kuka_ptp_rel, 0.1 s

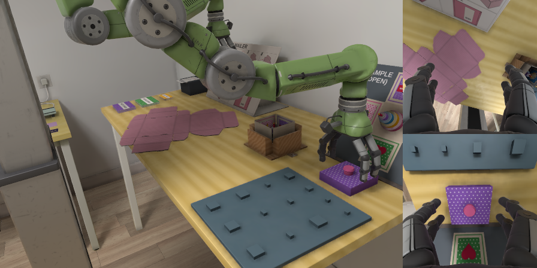R joints 14 28 7 56 144 111 42, 577 -317 54, 0 0 -100, 3 100 0, 108, tips 18 -62 147, 18 62 147, -18 62 147, -18 -62 147. L joints 9 9 67 35 125 142 -136, 575 272 249, 0 0 -100, 31 -95 0, 126, tips 18 74 147, 18 -74 147, -18 -74 147, -18 74 147. Torso joints 819. Base. Camera -49 -779 476, 40 83 -39, 87 -48 -10

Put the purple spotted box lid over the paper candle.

R: PTP_REL {A1 0.00, A2 1.18, A3 -1.32, A4 -1.76, A5 1.26, A6 -2.65, A7 1.26}
R: GRIP(108.3)
L: PTP_REL {A1 0.01, A2 -0.14, A3 0.14, A4 0.05, A5 -0.04, A6 0.06, A7 -0.05}
